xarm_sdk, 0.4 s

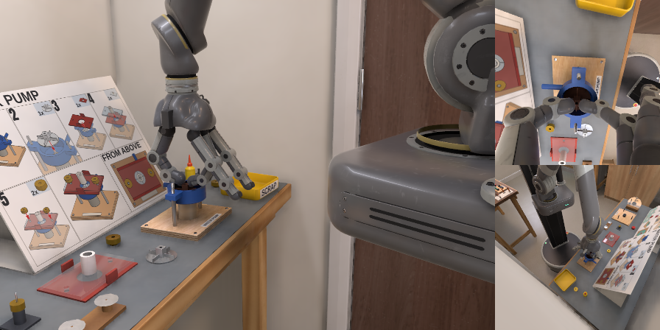R 565 46 900, 0 0 -100, -92 -39 0, 6, tips 0 -16 158, 30 114 166, 0 12 160, -30 115 166. Base. Camera -167 600 1192, 69 -67 -27, -70 -71 -1
arm.set_servo_cartesian([565.0, 46.0, 899.7, 180.0, -0.1, -67.1])
arm.set_gripper_position(31)
arm.move_thumb(0.0, -16.5, 157.8)
arm.move_index(30.3, 114.4, 165.7)
arm.move_middle(0.0, 12.4, 160.0)
arm.move_ring(-30.3, 114.6, 165.6)
base.move(0.0, 0.0, 0.0)

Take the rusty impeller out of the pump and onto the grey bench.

arm.set_servo_cartesian([565.0, 45.7, 927.9, 180.1, -0.2, -67.1])
arm.set_gripper_position(0)
arm.move_thumb(0.0, -13.4, 156.6)
arm.move_index(30.3, 110.5, 168.2)
arm.move_middle(0.0, 7.9, 157.7)
arm.move_ring(-30.3, 111.7, 167.4)
